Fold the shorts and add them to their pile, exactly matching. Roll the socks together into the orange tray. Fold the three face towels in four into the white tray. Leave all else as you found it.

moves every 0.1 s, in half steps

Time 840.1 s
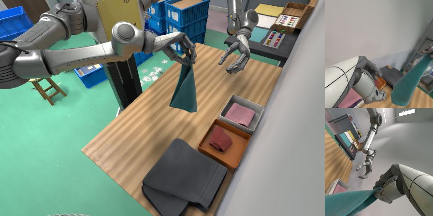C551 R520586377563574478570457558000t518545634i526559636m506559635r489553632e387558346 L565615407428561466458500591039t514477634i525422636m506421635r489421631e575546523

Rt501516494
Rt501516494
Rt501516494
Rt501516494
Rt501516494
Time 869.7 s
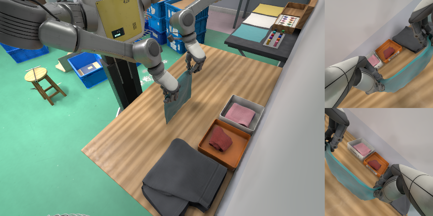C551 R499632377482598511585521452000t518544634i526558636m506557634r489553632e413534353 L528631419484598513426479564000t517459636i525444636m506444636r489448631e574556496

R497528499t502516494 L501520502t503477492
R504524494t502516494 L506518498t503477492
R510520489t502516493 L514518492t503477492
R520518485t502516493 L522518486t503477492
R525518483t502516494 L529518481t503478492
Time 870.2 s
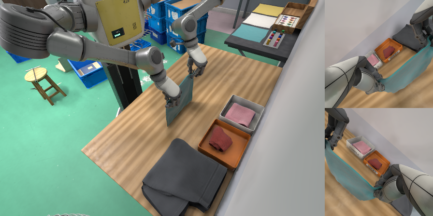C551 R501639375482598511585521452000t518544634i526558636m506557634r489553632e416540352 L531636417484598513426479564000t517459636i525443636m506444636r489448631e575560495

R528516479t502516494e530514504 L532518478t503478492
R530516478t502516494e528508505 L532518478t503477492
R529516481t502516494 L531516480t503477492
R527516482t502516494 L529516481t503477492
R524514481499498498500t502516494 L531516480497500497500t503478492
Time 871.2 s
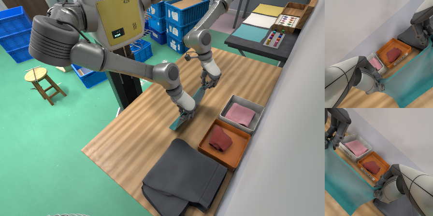C551 R517649364483598509586519452000t518544634i526558636m506557634r489553632e428548353 L547646406486598512426481565000t517459636i525443636m506444636r489448631e575566493

R526522480497500493500t502516494 L529522481496500495500t503478492e499522492
R526528480495500493500t502516494e511526500 L530526478495500493500t503478492e498526490
R528530479494500492500t502516494e520542500 L530530478492500492500t503478492e500528489
R527532482494500492500t502516494 L529532481492500492500t503478492
R521534484495502489500t502516494 L524532485492500491500t503478492
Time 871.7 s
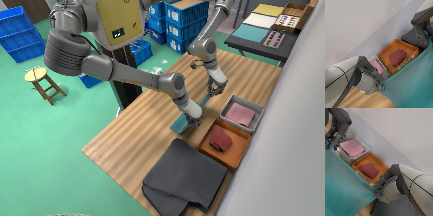C551 R525656359489599506587513452000t518544634i526558636m506557634r489553632e432557353 L556654400490599507425488566000t517459636i525443636m506444636r489448631e574571492

R518528486494500487500t502516494 L519528488492500491500t503478492
R510528489493500488500t502516494 L511526491491500489500t503478492
R508526492492500486500t502516494 L507524495489500490500t503478492i497514495
R507526495492500486500t502516494 L504524498488500488500t503478492
R505524496491500484500t502516494 L503522501488500488500t503478492m500507497
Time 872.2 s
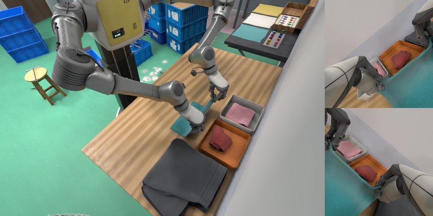C551 R529664356500600500587500451000t518544634i526558636m506557634r489553632e429570352 L560661397500600499425500566000t517459636i526444636m506444636r489448631e574580492

R503520497491500484500t502516494 L500518500487500486500t503477492
R497518499491500484500t502516494 L496516502487500486500t503477492
R493514503490500482500t502516494 L492514506487500486500t503477492e496526500
R488510507492500482500t502516494 L487510510487500486500t503477492
R483506512492500482500t501516494e466548497 L482506514487500486500t503477492
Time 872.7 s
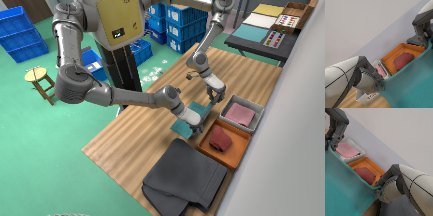C551 R529668355514599492586484452000t518545634i526558636m506557634r489553632e422583351 L559665397512599488426517565000t517459636i526444636m506444636r489448631e573587493

R480506513490500482500t501516494e467546499 L477506517487500486500t503477492
R475508517490500482500t501516494e461548500 L473506518487500486500t503477492
R475508517490500482500t501516494e464550502 L472508521487500486500t503477492
R475508517490500482500t501516494e465550504 L472510521487500486500t503477492
R475510517490500482500t501516494e466548506 L472512521487500486500t503477492
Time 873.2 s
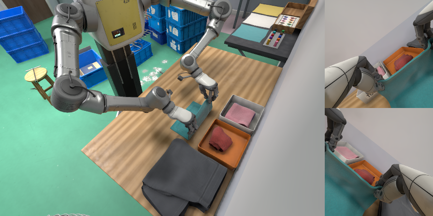C551 R524670359529594484582467454000t518545634i526559636m506558634r489553632e413595350 L554667401525594478429533562000t517459636i526444636m506444636r489448631e571595495

R475514517490500482500t501516494 L472514521487500486500t503477492
R475516517491500484500t501516494 L474516520487500486500t503477492
R475520517493500483500t501516494 L474520520487500486500t503477492
R473522518493500483500t501516494 L472522521487500486500t503477492
R473524518491500484500t501516494 L472526521487500486500t503477492
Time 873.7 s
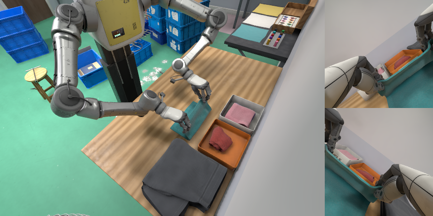C551 R519674362541588477577453456000t518545634i526559636m506558634r489553632e404607353 L548671405535588468434547558000t517459636i526444636m506444636r489448631e568606496

R475524517491500484500t501516494 L473528518488500488500t503477492e482538493
R477526518492498486500t501516494 L476528519491500489500t503477492
R479526516493498488500t501516494e485532515 L479528516491500489500t503477491m500508496
R482526514493500490500t501516494e489528516 L480528515492500491500t503477491
R484526513495500489500t501516494e492528517 L482530514492500492500t503477492
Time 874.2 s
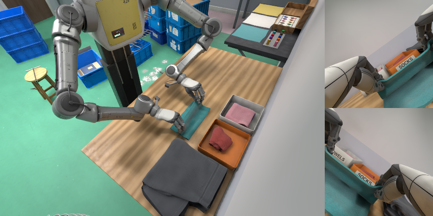C551 R514680366552581471571441461000t518545634i526559636m506558634r489553632e398617357 L542678409544580460440560553000t517459636i526444636m507444636r489448631e563616495

R485522511496500491500t501516494 L484528513494500492500t503477492
R488518507497500493500t501516494 L487522510495500493500t503477492
R493508505t501516494 L493510505t503477492
Rt501516494 L497502503t503477492
Rt501516494r500499500 Lt503477492
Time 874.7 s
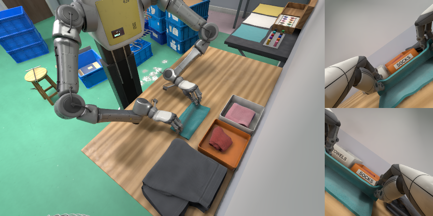C551 R511684368556577469567436462000t518545634i526559636m506558634r489553632e396621360 L539683411548576457443565550000t517459636i526444636m507444636r489448631e560621495

Rt501516494 Lt503477492
Rt501516494 Lt503477492
Rt501516494 Lt503477492
R494502507t501516494 L498502505t503477492
R490506513497502499500t501516494 L495508509499502498500t503477492
R485510520497502497500t501516494m500496499 L493512514497502497500t503477492
R482512523498502496500t501516494 L492514517497502497500t503477492
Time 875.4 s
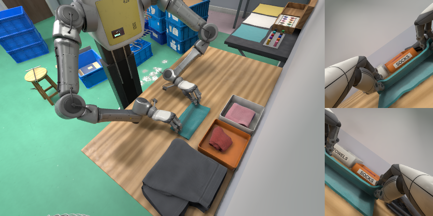C551 R510685370557576468566435463000t518545634i526559636m506558635r489552632e395623361 L539685413548576456444565550000t517459636i526444636m507444636r489448631e559622496

R482512523498502496500t501516494 L493514514t503477492
R485510520t501516494i497487495 L495512513499502498500t503477492
R490506513t501513495i497489496m500498498r500502500e502506504 L495508509t502481493i497511496m499506497r500499500
R496502506t500503498i498497498m501502499r500507500e506500499 L498502505499500498500t501492496i499499500m499499498r499493500
R499498503t499494500i499504499m501506500r500506498 Lt500502498i499494499m499493499r500488501
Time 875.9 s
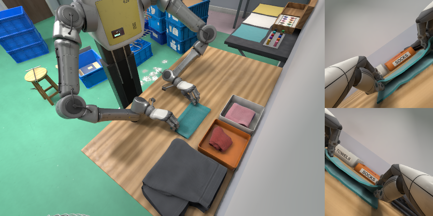C551 R507688374558575467564433462000t518545634i525559636m506559634r489554632e394626363 L537688415549574455445567550000t517460636i526444636m507443636r489446631e558624497

Rt499491500i499505499m501506501r500511500 Lt499504498i499490500m499492499r500489500
Rt498491501i500505499m500506501 Lt499505499i500487500m500493500r500493500
Rt499495501i500503500m500502501 Lt499504500i500494499m500497500
Rt500499500 Li500500499
Lt500500501i500503499
Li500502500m500501500
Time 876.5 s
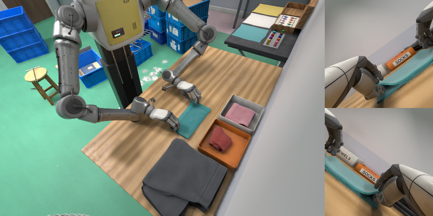C551 R507688374558575467565434462013t516536634i525565635m507565636r489565632e394626363 L537688415549574455445567550013t516464634i525434635m506435635r489435631e558624497

Lt500499500
R498496501 L498496501
hold
R498494501 L500496500
Rt500499500m500501499r500501500 L501496502t500501500i500499500m500499500r500499500e504494494
R499496503502500504500 L499496503502500504500e507488495
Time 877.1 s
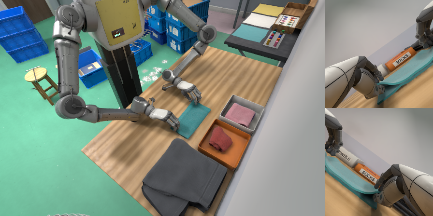C551 R507687373558575467565434462013t516536634i525565635m507565635r489565632e394626363 L538687415549574455445567550012t516464634i525435635m506435635r489434631e558624497

R499496503507500510500i500501500m500501500r500501500 L497496503508500509500t500501500
R499494503510500518500t500499500i500502500m500501500r500501500 L497494503513500516500t500502500i500499500m500498500r500499500
R497494503511500521500t500499500m500501500r500501500 L497494503517500519500t500501500m500499500
R495494504514500522500t500498500i500502500m500502500r500502500 L495494504519500520500t500502500i500498500m500498500r500498500
R494496502514500522500i500501500e514468481 L495494504519500518500t500501500i500499500r500499500
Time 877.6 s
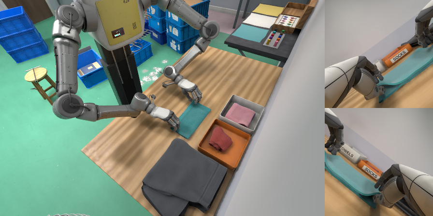C551 R506687374546585474573447457017t516534634i525567635m507567635r489567632e394621360 L537687416538585464437553557016t516466634i525433635m506433635r489433631e562619498

R495496504511500521500t499497500i500503500m500503500r500503500 L495496504516500517500t499503500i500497500m500497500r500497500
R495494504511500519500t500499500i500501500m500501500r500501500 L497496503513500516500t500501500i500499500m500499500r500499500e514476498
R495496504510500518500t499496500i500504500m500504500r500504500 L497498503513500514500t499504500i500496500m500496500r500496500
R495498504509500516500t500499500i500501500m500501500r500501500 L497496503513500514500t500501500i500499500m500499500r500499500
R496496502508500514500t499496500i500504500m500504500r500504500 L495498504512500512500t499504500i500496500m500496500r500496500
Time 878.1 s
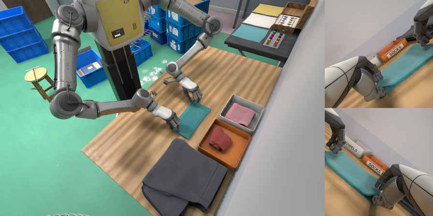C551 R504687375531594482581465453024t515530634i525571635m507571635r489571632e398614356 L535687417526594476431535563023t515469634i525429635m507429635r488429631e565614499

R494496502508500514500t500499500i500501500m500501500r500501500 L495496504511500510500t500501500i500499500m500499500r500499500
R496496502506500513500t499496500i500504500m500504500r500504500 L497498503508500509500t499504500i500496500m500496500r500496500
R497498503505500511500t500499500i500501500m500501500r500501500 L497496503506500508500t500501500i500499500m500499500r500499500
R496488506t499496500i500504500m500504500r500504500e510480493 L495490504504500505500t499504500i500497500m500496500r500496500
R492478508t500499500i500501500m500501500r500501500e503480492 L493478505t500501500i500499500m500499500r500499500
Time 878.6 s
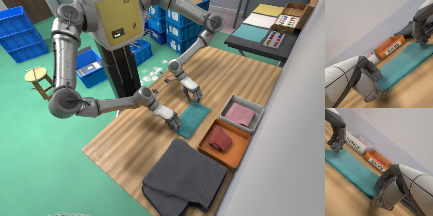C551 R503686376521597488584475451031t515527634i525574635m507574635r489575632e400609354 L534686418518597482428525565030t515473634i525426635m507426635r488425631e566611499

R490468507t499496500i500503500m500503500r500504500e498480490 L491468508t499504500i500496500m500497500r500497500e507480497
R489462509t500499500i500501500m500501500r500501500e496478491 L487462510t500501500i500499500m500500501r501500500e509480496
R488462507t500497500i500503500m500503500r500503500 L489462509t499503500i500497500m500497500r500497500
R491468508 L490468507
R493478505 L493480505
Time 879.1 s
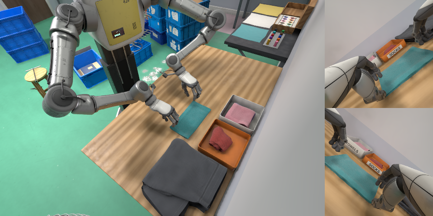C551 R501679377521597487584475451038t514524634i525578635m507578635r489578632e399604351 L532678420518597483428525565037t514476634i525423635m507423635r489422632e568607499

L497490503
hold
hold
R495496498498500496500 L499498498500506500500
R489492494498500494500 L498496494497510499500t500501500i500499500m500499500r500499500
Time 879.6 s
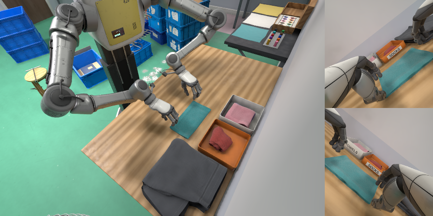C551 R500677377523596487583474452040t514523634i525579635m507579635r489579632e398604351 L532677419518597482430525567039t514477634i525422635m507422635r488421632e568606499

R484490489496500491500 L499492492495514498500t500503500i500497500m500497500r500497500
R483488486495498489500 L498490490495518498500t500501500i500499500m500499500r500499500
R478488484492498486500 L497490488495520498500t500503500i500498500m500497500r500497500e511476504
R477486482492498486500 L499490487494522496500t500501500m500499500r500499500
R475488482492498486500e461500501 L500490485494524496500t500503500i500497500m500497500r500497500
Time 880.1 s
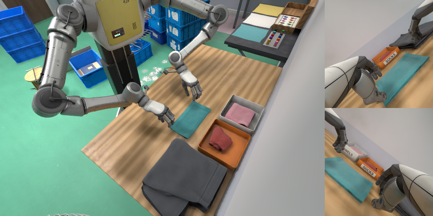C551 R496673372533593482581462454040t514523634i525579635m507579635r489579632e388605351 L532675416517595475443530576045t514480634i525419635m507418635r488418632e570602501

R476486480491496484500e461496501 L500490485492526497500t500501500i500499500m500499500r500499500
R476486480492496486500 L500490485493526499500t500503500i500498500m500498500r500497500
R476486480492498486500 L498490486495526498500t500501500r500499500
R476486480494498487500 L497490484494528496500t500503500i500497500m500497500r500498500
R479488481495498489500 L499492483494528496500t500501500i500499500m500499500e507478506
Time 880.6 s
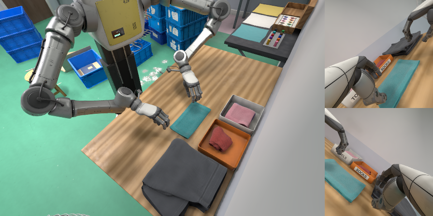C551 R491670367543587477577451459040t514523634i525579635m507579635r489579632e377604352 L531673411513594467461535585050t513482634i525416635m507416635r488415632e573597504

R482488484497498493500 L499494483497526497500t500503500i500497500m500498500r500497500e507476501
R485490485498498494500 L499496483497526499500t500501500i500499500m500499500r500499500e504480500
R486490487499498498500 L499498483499526498500t500503500i500498500m500498500r500498500e506476498
R486492487 L500498480503526497500t500501500e504480494
R486492487501498502500 L498500479507528497500t500502500i500498500m500498500r500498500e503476488
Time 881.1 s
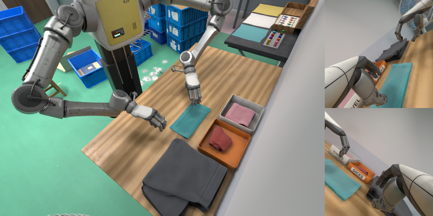C551 R486668363547585476576448461040t514523634i525579635m507579635r489579632e371601352 L531672405507593464486536592056t513485634i525413635m507413635r488412632e574591504

R488492488502498504500 L497500477508532499500e501476482
R487490486502498504500 L495502474510532498500t500502500i500498500m500498500r500498500e501470473
R488490488502498506500 L495504474512534497500
R488490488502500506500 L497504473514534498500t500502500i500498500r500498500
R489492490502500506500 L497504473516534497500m500499500
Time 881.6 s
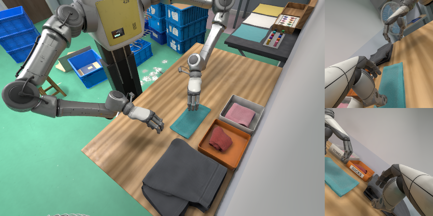C551 R483666359543588479578452461040t514523634i525579635m507579635r489579632e368596352 L530674399500596474515526595060t512487634i525411635m507411635r488410632e574584497

R489492490502498506500 L495504474516534497500t500502500m500498500
R489492490503498507500 L495506474516532497500i500499500r500499500
R491492489503498507500 L496508476516530497500i500499500r500499500
R492494491502500506500 L494508476515530495500t500501500i500498500m500499500r500498500
R492494492502500506500 L495508478515528495500t500502500m500499500
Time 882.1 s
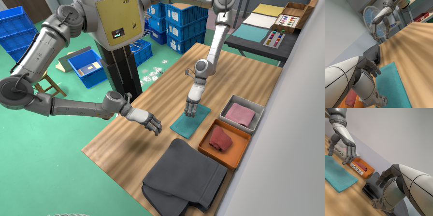C551 R481665356539590481581457461040t514523634i525579635m507579635r489579632e366591351 L529677392497599489543512590064t512489634i525409635m507409635r488408632e571579485

R493494494502500506500 L496508480514524496500m500498500
R494494496502498506500 L497510484512518497500i499499500r500499500
R495496498 L497510488510516498500t500502500i499498500m500498500r500498500
R497496499501500502500 L497512493506512499500i500498500
R498496501501500502500 L498512496504506498500
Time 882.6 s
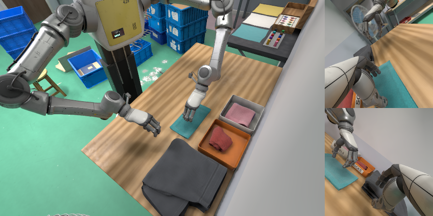C551 R479664354536592483583461461040t514523634i525579635m507579635r489579632e366588350 L528680389498600498556503583069t512492634i525406635m507406635r488406632e567578475

L500516500502502499500
L501518502
L499522503
L499524503
L499528503
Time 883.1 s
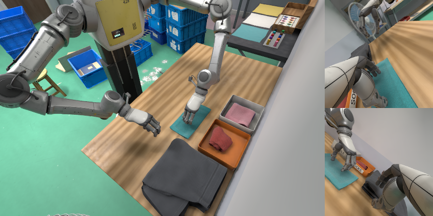C551 R479664354535592484583461461040t514523634i525579635m507579635r489579632e366587350 L528685389498600499556502583069t512492634i525406635m507406635r488406632e566582474

L501528502
L501522502
L499516503
hold
hold
L499500503
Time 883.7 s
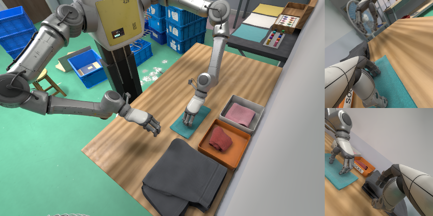C551 R479664354535592484583461461040t514523634i525579635m507579635r489579632e366587350 L528690389498600499556502583069t512492634i525406635m507407635r488406632e565587474

hold
Lm499500500
hold
hold
R502498504
Lm500499501
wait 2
L502500504m500500499r500502500
L502500506t500493500i500504500m500502499r500506500
